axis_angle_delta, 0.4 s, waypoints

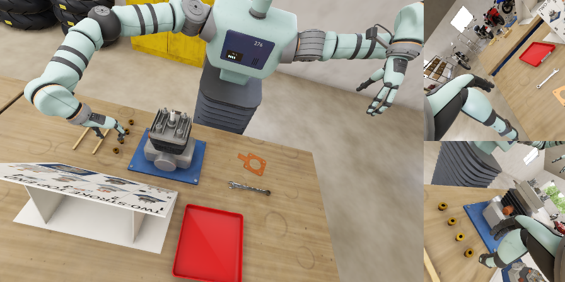R 523 -388 105, 1 0 -100, -29 96 0, 40, tips 13 13 104, 20 66 105, 5 65 105. L 390 328 397, 0 0 -100, -100 0 0, 81, tips 13 10 103, 18 -89 104, 3 -90 105. Base. Camera 868 -107 665, -60 8 -79, -14 97 20

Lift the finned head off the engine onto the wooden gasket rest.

right position: 0.2 0.1 7.0; rotation: 0.00 0.01 1.00 47.5; gripper: 4.0; thumb: 0.0 0.0 0.0; index: 0.0 0.0 0.0; middle: 0.0 0.1 0.0
left position: 0.1 0.1 -0.1; rotation: -0.94 0.33 -0.10 0.1
base: 0.0 0.0 0.0
